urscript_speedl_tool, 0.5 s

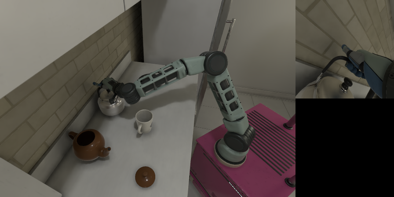R -265 545 680, -57 71 40, -51 -70 50, 0, tips 54 80 67, 18 35 61, 4 35 63, -9 32 58, -21 34 52. Camera 700, -2 68 73, 100 3 0

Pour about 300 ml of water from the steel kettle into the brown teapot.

speedl(in_tool([0.000, 0.000, 0.000, 0.00, 0.00, 0.00]), a=5)
rq_move(255)
set_thumb([0.000, 0.000, 0.000])
set_index([-0.002, 0.002, -0.018])
set_middle([0.000, -0.001, -0.012])
set_ring([0.000, 0.000, -0.011])
set_little([-0.001, -0.004, -0.010])
